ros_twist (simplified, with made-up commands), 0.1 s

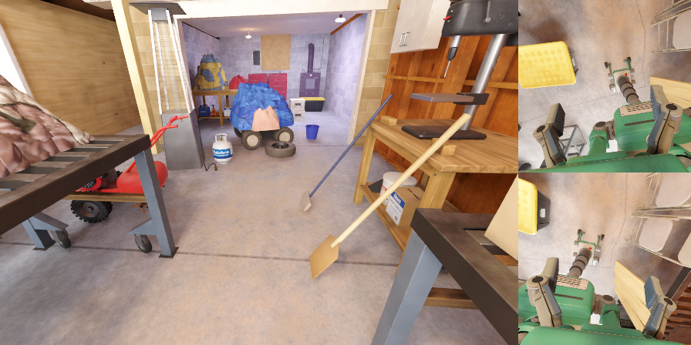R 437 -187 1457, 0 0 -100, 0 -100 0, 116. L 440 180 1470, 0 0 -100, 0 -100 0, 116. Base. Camera 2289 -454 1344, 89 13 -43, 13 -99 -2

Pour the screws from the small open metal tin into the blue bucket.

right_twist: {linear: {x: 0.000, y: 0.000, z: 0.000}, angular: {x: 0.00, y: 0.00, z: 0.00}}
right_gripper: {position: 0.116}
left_twist: {linear: {x: 0.000, y: 0.000, z: 0.000}, angular: {x: 0.00, y: 0.00, z: 0.00}}
left_gripper: {position: 0.116}
cmd_vel: {linear: {x: 0.281, y: -0.001}, angular: {z: 0.00}}
